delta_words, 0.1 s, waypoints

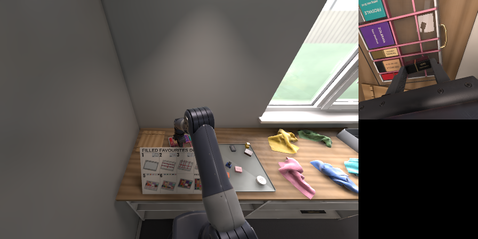R 3 738 588, -1 100 6, 36 6 -93, 52. Base. Camera 825, 0 64 77, 100 0 0

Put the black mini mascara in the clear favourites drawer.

R left 45 down 4 away 7 cw 5 tipleft 1 close 10 B500500500
